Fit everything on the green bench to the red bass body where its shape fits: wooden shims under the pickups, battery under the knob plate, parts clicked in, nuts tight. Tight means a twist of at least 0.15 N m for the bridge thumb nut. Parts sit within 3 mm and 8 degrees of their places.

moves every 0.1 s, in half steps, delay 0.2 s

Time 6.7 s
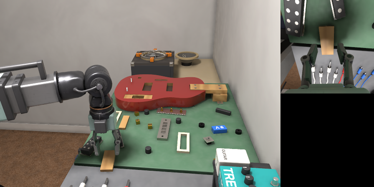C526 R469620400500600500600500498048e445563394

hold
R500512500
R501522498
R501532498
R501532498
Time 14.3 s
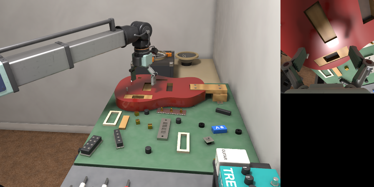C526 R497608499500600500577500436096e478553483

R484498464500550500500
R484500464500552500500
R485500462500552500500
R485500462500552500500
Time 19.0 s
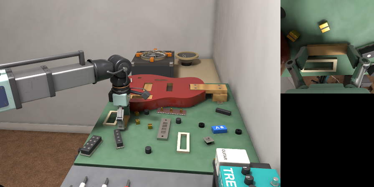C526 R478628454500600500485500401088e457569441

R546400548
R564408570
R581422586
R589438597
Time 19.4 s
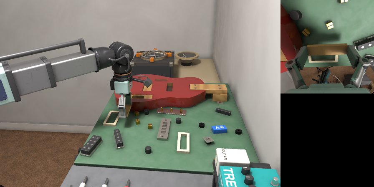C526 R482614459500600500485500401088e463557447

R596452602
R599466604
R600478607
R599490608
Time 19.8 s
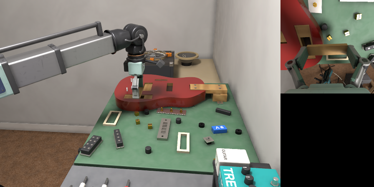C526 R496604474500600499485499401088e478549462

R599500608
R600512607
R598524603
R586538591
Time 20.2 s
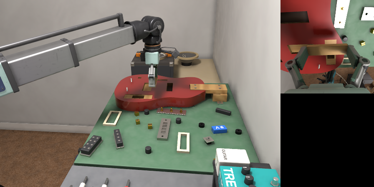C526 R512602491499600499485499401088e494548479

R565550573
R542552546
R521548525
R508538511
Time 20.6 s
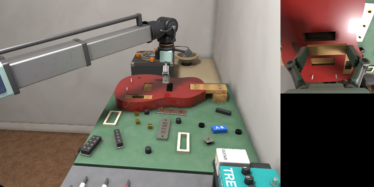C526 R525608505499600499485499401088e506554491

R503524504
R502514501
hold
hold
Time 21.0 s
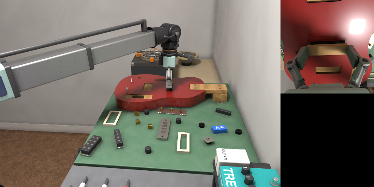C526 R527614507500600500485500401088e507558492

hold
hold
R500504500
R497510501500498500500
R497514501
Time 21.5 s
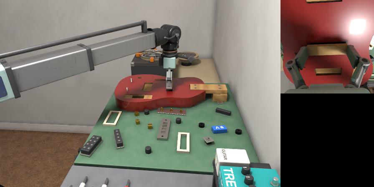C526 R527615507500600500485500401088e508559492

R499516502
R500514500
R500512500
hold
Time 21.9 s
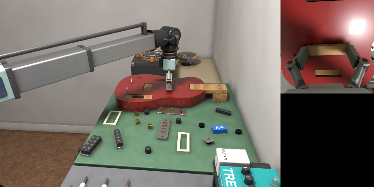C526 R527617507500600500486500401088e507561493

hold
hold
R500500500500500500510
hold
hold
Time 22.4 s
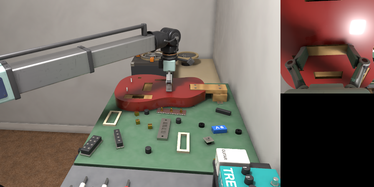C526 R527618507500600500486500401088e507561492

hold
R500498500
R498490499
R496478494500502500500
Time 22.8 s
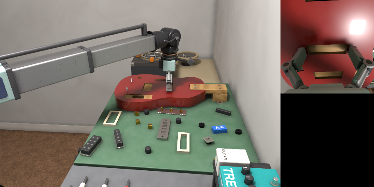C526 R527618507500600500486500401096e507561492

R483468474500506500500
R466464449500512500460
R451466422500526500460
R438470405500538500460
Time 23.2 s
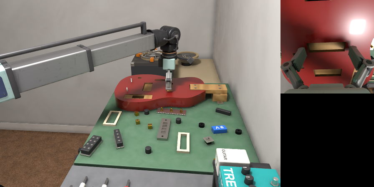C526 R526615505500600500484500401096e505558489

R432478395500546500460
R430484390500548500460
R429488387500550500480
R429492387500552500500
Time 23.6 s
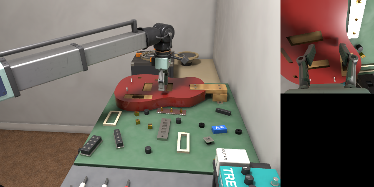C526 R516610491500600500465500406048e494554474

R428494389500552500500
R428496389500552500500
R428498389500550500500
R427500391499550502500
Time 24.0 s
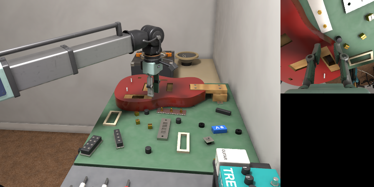C526 R505609473500600500440500420031e482553457

R428502389499550502500
R428504389499552502500
R428506389500552500500
R428510389498552499500
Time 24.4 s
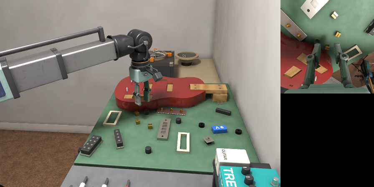C526 R494609455500600501420500439031e471554440

R430514390498550499500
R431520393500546500500
R439528408500534500500
R451534426499522502500
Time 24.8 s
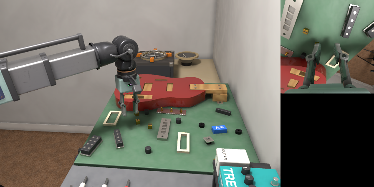C526 R482610437500600500407500464031e458556424

R469536452499512502500
R485534475
R493526490
R499518497
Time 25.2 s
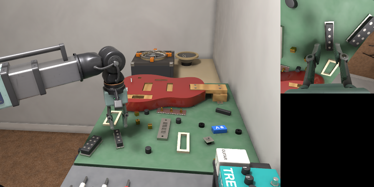C526 R475615426500600501403500477031e452560416

R500510500
hold
hold
hold
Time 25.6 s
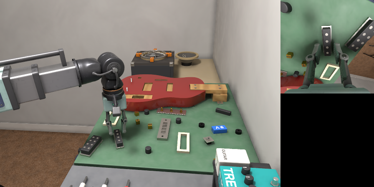C526 R474618425500600500403500477031e452562415

R499510502
R499520502498500499500
R499528502
R499530502
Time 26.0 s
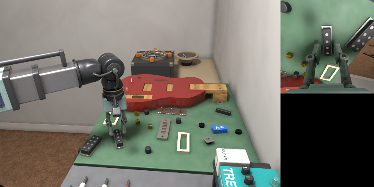C526 R474620426500600500403500477031e452563416

R499526502
R500518500
R500510500
hold
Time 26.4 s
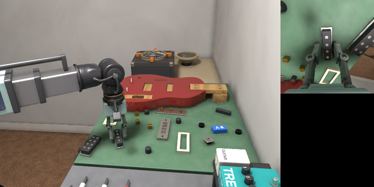C526 R474624426500600499403500477032e451567416

R500502500
R500502500500500500469
hold
R500500500
hold
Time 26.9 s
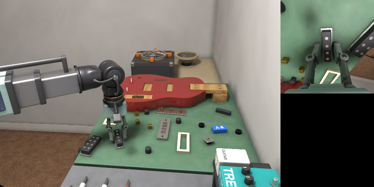C526 R474625426500600500403500477031e451567416

hold
hold
R500492500
R500482500
R505466509
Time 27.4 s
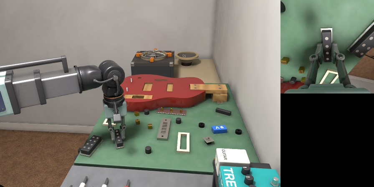C526 R474625426500600500403500477019e451567416

R515450525500502500500
R531440548500506500500
R549438574500510500500
R562444595500512500500
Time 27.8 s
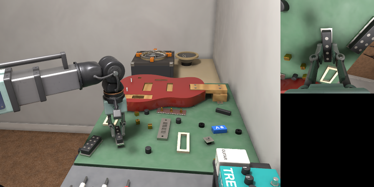C526 R476619428500600500403500478019e453562419

R571452608500514500500
R573460613500516500500
R574466616503516499500
R576470617503518499500
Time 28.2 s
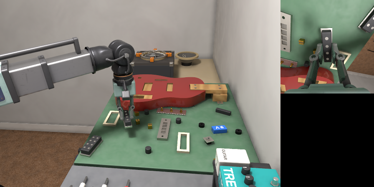C526 R485610442500600499401500484019e465555433

R575474619503516499500
R577478620500516500500
R577482620500516500500
R577484620500518500500
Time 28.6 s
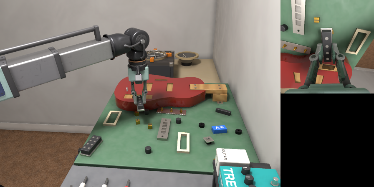C526 R497606461500600500400500494019e477551451

R577488618500518500500
R577490620501516498500
R577494620501516498500
R576498617501516498500
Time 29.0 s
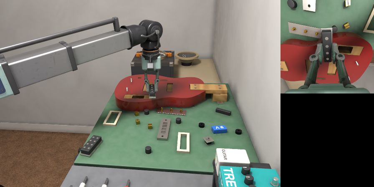C526 R509603480500600499400500503019e490549469

R573504614500514500500
R564512599500512500500
R551522579
R535528554
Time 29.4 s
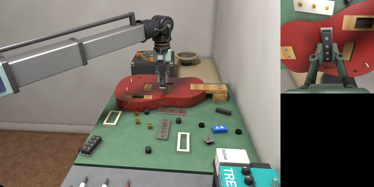C526 R521603499500600499401500512019e503549486

R518530528
R507526512
R503520504
hold
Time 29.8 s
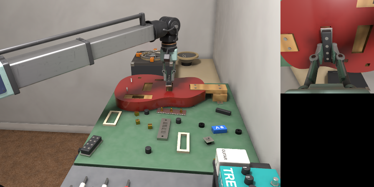C526 R527608507500600499401500514019e507553493

R500506500
hold
hold
hold
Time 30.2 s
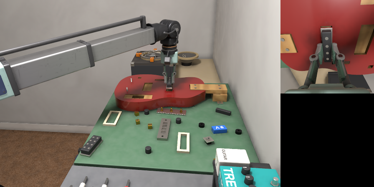C526 R527610507500600499401500514019e507554493

R500504500502502501500
R502510501
R502516501
R502520501
R500518500
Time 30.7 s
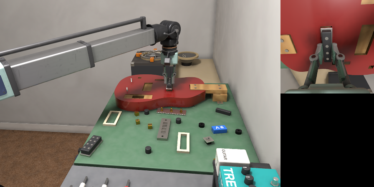C526 R527611508500600500401500515019e507555492

R500514500
hold
hold
hold
